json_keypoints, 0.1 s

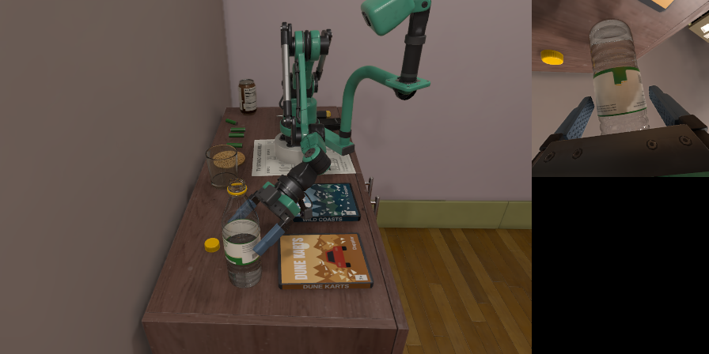R 348 338 100, 85 5 -52, -6 100 0, 76. Camera 555 783 527, -41 -74 -54, -86 51 -4
{"arm": {"points": [245.2, 331.8, 161.8, 350.5, 289.9, 99.7, 344.8, 385.7, 99.7]}}

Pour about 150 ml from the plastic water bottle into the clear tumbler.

{"arm": {"points": [258.7, 332.3, 154.0, 364.0, 292.1, 91.8, 358.4, 384.9, 91.8]}}
